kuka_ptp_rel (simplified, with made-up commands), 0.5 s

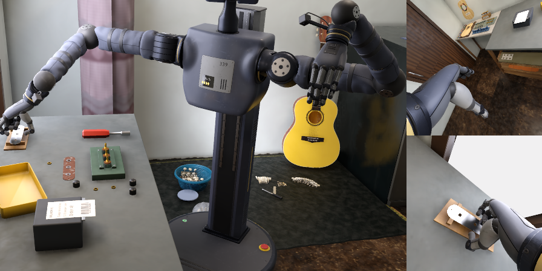R joints 102 86 -120 98 50 -59 79, 483 -582 13, 0 0 -100, 64 -77 0, 29, tips 16 16 107, 16 77 107, 6 43 74, -10 41 66, -22 39 60. L joints 23 92 25 117 97 -99 29, 374 410 346, 0 0 -100, -100 0 0, 96, tips 15 12 123, 21 -106 124, 4 -106 125, -13 -107 122, -28 -104 102. Torso joints 587. Camera 1607 669 740, -83 -39 -40, -45 89 6

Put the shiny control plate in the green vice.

R: GRIP(18.6)
R: SET_thumb({thumb_x 0.7, thumb_y 5.7, thumb_z 0.5})
R: SET_index({index_x 1.0, index_y -9.2, index_z 1.0})
